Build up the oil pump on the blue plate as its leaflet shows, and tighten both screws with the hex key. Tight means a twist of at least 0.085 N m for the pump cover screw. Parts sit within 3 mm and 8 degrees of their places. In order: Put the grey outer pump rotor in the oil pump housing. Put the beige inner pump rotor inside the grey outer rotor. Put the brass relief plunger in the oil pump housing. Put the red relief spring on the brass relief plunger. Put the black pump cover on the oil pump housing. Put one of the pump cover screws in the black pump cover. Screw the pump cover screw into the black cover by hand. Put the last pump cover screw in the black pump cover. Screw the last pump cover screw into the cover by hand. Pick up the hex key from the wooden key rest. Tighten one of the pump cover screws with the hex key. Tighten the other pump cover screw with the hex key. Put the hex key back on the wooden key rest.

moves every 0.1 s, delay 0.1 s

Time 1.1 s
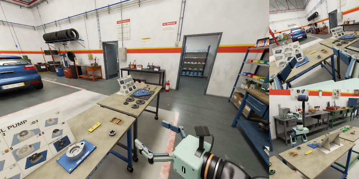C520 R516573325440517578579496561138e537583187 E455520

hold
E509504
E532516
E565532
E598548
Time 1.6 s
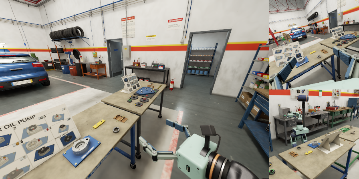C522 R523573324446517582583496556138e534582185 E459522

E623561
E636567
E635567
E620559
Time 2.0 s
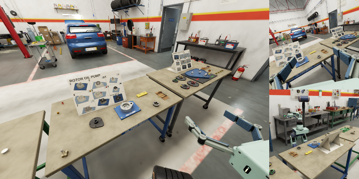C537 R568567300493517598600496507138e509576174 E489537

E591545
E555527
hold
hold
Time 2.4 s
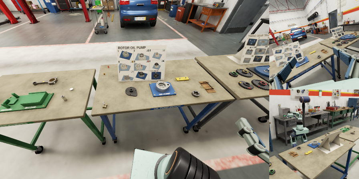C548 R590562271530517594595496470138e489572176 E511547

hold
hold
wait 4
R501501500499500500500
R502501500498500500500
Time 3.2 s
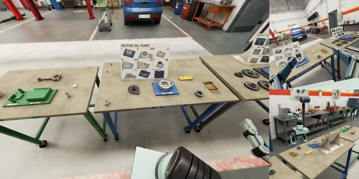C548 R591562270532517593595496468138e488572176 E512548

R504501500497499499500
R505502501496499499500
R506503501495499499500
R507503501495499498500
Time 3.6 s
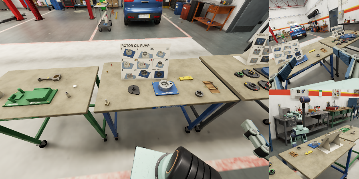C548 R593563270531521593595494469138e490569176 E512548

R509504501494499498500
R510505501492498498500
R510504502491498498500
R512504502491498497500e514475503
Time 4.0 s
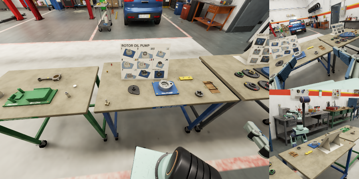C548 R597565270529530591596488473138e495562175 E512548

R513505503490497496500
R514505504489497496500
R515505505488496496500
R515505506487496495500
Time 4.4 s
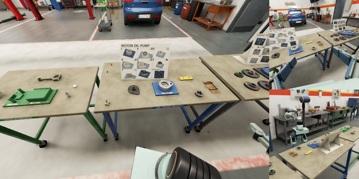C548 R603567272527543586596479480138e502551176 E512548

R516505507486495494500
R516504509485494494500
R518504511484493493500e525466517
R518504513484493492500e525466521
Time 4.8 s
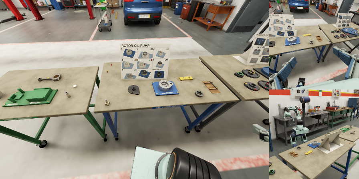C548 R610569275524559577595468495138e513538180 E512548

R518503515484492492500e526468523
R518502517483491491500
R518501521483490490500
R517500524482489490500
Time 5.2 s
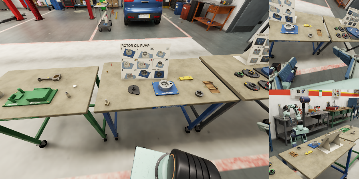C548 R618570283523575562588457521138e528521193 E512548

R517500527482488489500
R516499531482487488500
R514498534481486488500
R512498539481484487500e520478547
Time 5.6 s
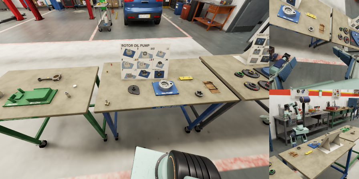C548 R625569297526587543573453551138e538508212 E512548

R509498543482484486500e516483547
R506498546482484486500e511485551
R501499552482483486500
R496502555483483487500
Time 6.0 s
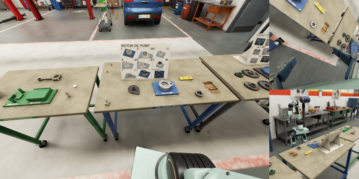C548 R628569317535590525547460579138e544502234 E512548

R490511555486485490500
R486523547492491495500
R486530532498497502500
R489530515502502506500
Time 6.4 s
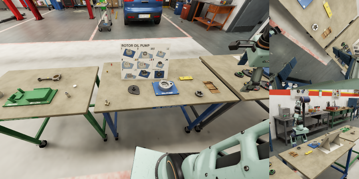C548 R623576336539591517532470590138e543501252 E512548

R492529507505505508500
R493528505505507509500e507501507
R493528504505507510500e510502506
R493532504506509511500e512502507
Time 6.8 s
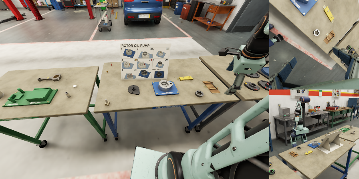C548 R620588339530594519541469586138e545501260 E512548

R492536505506510513500e514502508
R493529504506509511500e513502505
R493524503506508510500e512502502
R494522502506508510500e512502501
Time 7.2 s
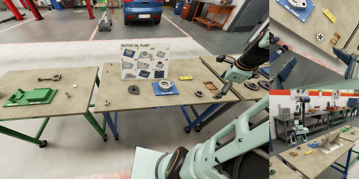C548 R617602341517595525558470576138e551502262 E512548

R495521502506509510500e513502501
R495519503506509510500e514502499
R495516502506509510500e514502497
R496514502507510509500e514502495
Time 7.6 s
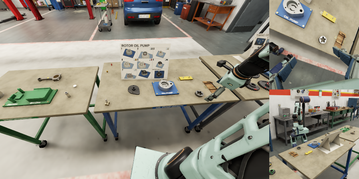C548 R615609342507595531571473566138e555503262 E512548

R496512502507510509500e513502494
R497510502507509509500e513503493
R498508503507509509500e513503492
R498505502506510508500e512502491
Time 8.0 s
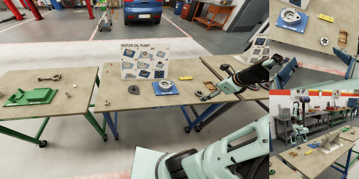C548 R613614343499591541584478550138e562504259 E512548

R499503502506510507500e511502489
R500501502507509507500
R501500502507509507500e509502488
R501499502507509507500
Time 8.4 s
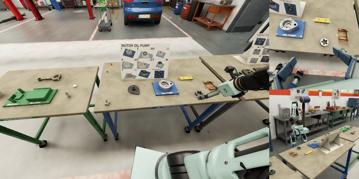C548 R613615344497587549591483537138e565505256 E512548

R502497501506508506500e508502487
R502496501506508506500e508502486
R503495501506508506500e507502486
R503495501506507505500e505502487
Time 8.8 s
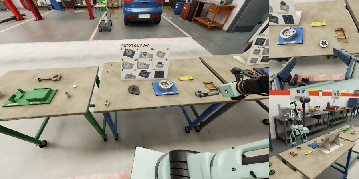C548 R614614344496582557597489523138e569506251 E512548

R503494500505507504500e503501487
R503493500505507504500e503501488
R503493500504506504500e503501488
R503494500504505503500e502502489
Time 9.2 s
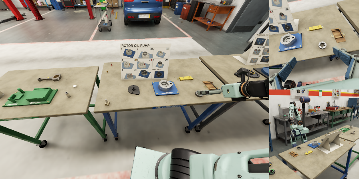C548 R616611344497577564599494512138e570506245 E512548

R503495499504505503500e501501490
R503495499504505503500e501501491
R503494499503504502500e501501492
R502495499503503502500
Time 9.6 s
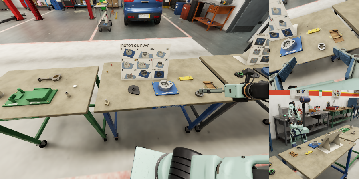C548 R617608344499573568600498503138e571507240 E512548

R502496500502503501500
R502497500502503501500
R501497500
R502498499501501501500
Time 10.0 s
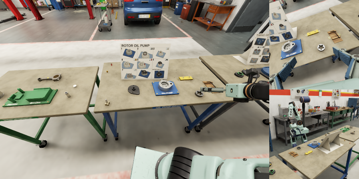C548 R618607344501571570600500500138e570507239 E512548

hold
hold
hold
R501503504
R504508509
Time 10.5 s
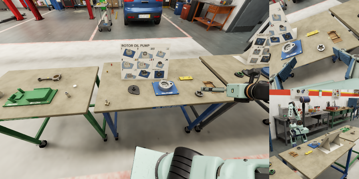C548 R618606344501571571600500499138e571507239 E512548

R508516516
R511524523501500500460
R514532528501501500460
R516537530500501499460
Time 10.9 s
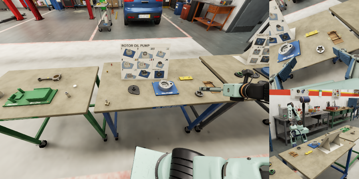C548 R621613350500571571600500499138e582512241 E512548

R513536527500500499460
R510532522500500499460
R506523514500501499470
R502514508
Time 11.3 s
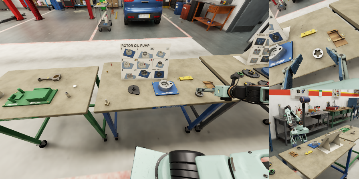C548 R627630362500571571600500500085e600525251 E512548

R501507503
hold
hold
hold
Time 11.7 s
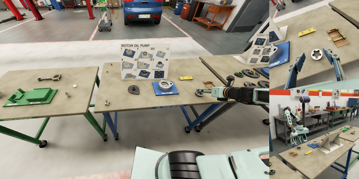C548 R627633364501571571600500499076e601526251 E512548

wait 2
R500502501
R501506503
R503512505500500501500
R504516506
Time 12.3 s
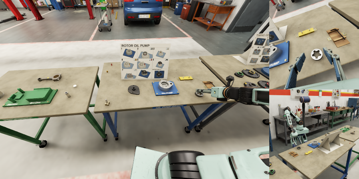C548 R627635365501571571600500499076e603528253 E512548

R504518507
R503516507
R501512506
R500508503
